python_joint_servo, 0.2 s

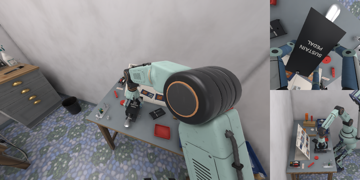R joints -25 26 84 -5 61 -44, 483 227 105, 0 1 -100, 33 94 0, 84, tips 0 -61 146, 36 26 146, -36 26 146. Torso joints 211. Base. Camera 60 210 617, 75 0 -66, 0 -100 0
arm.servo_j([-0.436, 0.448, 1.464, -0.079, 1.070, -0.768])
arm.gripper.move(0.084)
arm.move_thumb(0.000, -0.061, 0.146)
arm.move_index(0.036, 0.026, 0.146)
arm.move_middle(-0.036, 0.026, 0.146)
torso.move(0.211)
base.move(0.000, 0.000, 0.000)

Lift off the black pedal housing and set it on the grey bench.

arm.servo_j([-0.428, 0.330, 1.628, -0.080, 1.027, -0.772])
arm.gripper.move(0.068)
arm.move_thumb(0.000, -0.041, 0.146)
arm.move_index(0.024, 0.014, 0.143)
arm.move_middle(-0.024, 0.014, 0.143)
